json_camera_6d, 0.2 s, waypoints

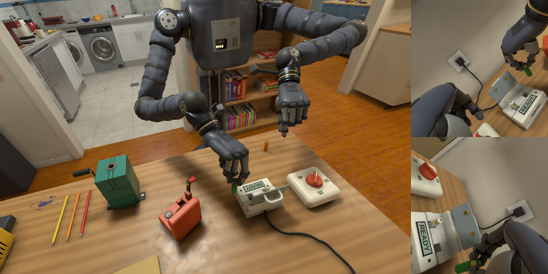R 73 109 481, 7 97 25, 79 10 -61, 5, tips 15 36 124, 24 56 126, 7 56 125, -10 42 56, -22 42 51. L 226 -20 548, 2 94 33, 14 -33 93, 14, tips 15 -26 125, 15 -67 126, 7 -43 74, -10 -40 66, -21 -39 59. Camera 513, -7 -77 -63
{"right": {"position": [0.073, 0.109, 0.481], "rotation": [0.612, -0.237, 0.755, 0.788, 0.099, -0.608], "gripper": 0.005, "thumb": [0.015, 0.036, 0.124], "index": [0.024, 0.056, 0.126], "middle": [0.007, 0.056, 0.125], "ring": [-0.010, 0.042, 0.056], "little": [-0.022, 0.042, 0.051]}, "left": {"position": [0.226, -0.020, 0.548], "rotation": [-0.989, -0.030, 0.142, 0.144, -0.331, 0.933], "gripper": 0.014, "thumb": [0.015, -0.026, 0.125], "index": [0.015, -0.067, 0.126], "middle": [0.007, -0.043, 0.074], "ring": [-0.010, -0.040, 0.066], "little": [-0.021, -0.039, 0.059]}}

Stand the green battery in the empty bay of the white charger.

{"right": {"position": [0.111, 0.114, 0.488], "rotation": [0.554, -0.269, 0.788, 0.825, 0.054, -0.562], "gripper": 0.000, "thumb": [0.017, 0.050, 0.119], "index": [0.022, 0.047, 0.123], "middle": [0.006, 0.050, 0.123], "ring": [-0.011, 0.043, 0.056], "little": [-0.021, 0.041, 0.051]}, "left": {"position": [0.227, -0.020, 0.548], "rotation": [-0.989, -0.031, 0.142, 0.144, -0.331, 0.933], "gripper": 0.014, "thumb": [0.015, -0.026, 0.125], "index": [0.016, -0.068, 0.126], "middle": [0.007, -0.043, 0.073], "ring": [-0.010, -0.040, 0.066], "little": [-0.021, -0.040, 0.059]}}
